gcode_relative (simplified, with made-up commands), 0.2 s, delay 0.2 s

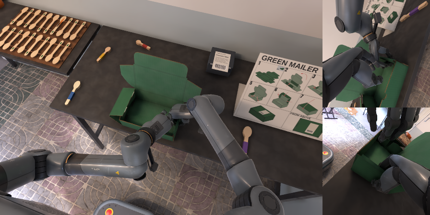R 591 -135 811, 0 -1 -100, 0 100 -1, 3, tips 17 37 121, 24 57 123, 6 57 122, -14 57 119. L 513 -82 905, 39 20 -90, -82 53 -24, 26, tips 17 -25 123, 25 -68 125, 6 -68 124, -14 -68 121. Base. Camera 210 -183 1659, 45 15 -88, 32 -95 0

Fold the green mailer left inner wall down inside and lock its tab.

T1 G91 G1 X0.0 Y0.0 Z0.0 A0.0 B0.0 C0.0 S0.0
T2 G91 G1 X0.7 Y-6.8 Z-6.5 A0.1 B-0.2 C0.4 S26.5
